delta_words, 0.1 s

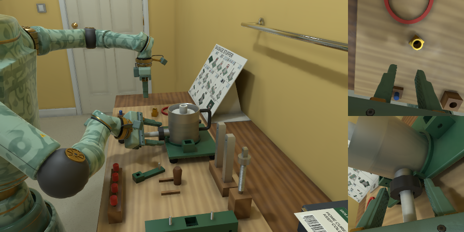R -55 416 820, 78 39 50, 12 69 -72, 57. L -125 371 1112, -1 100 0, 14 0 -99, 30. Base. Camera 485, 0 39 92, 100 1 0

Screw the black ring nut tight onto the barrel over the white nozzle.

R left 1 down 1 away 1 tipnear 27 tipright 4 L right 0 B500500500
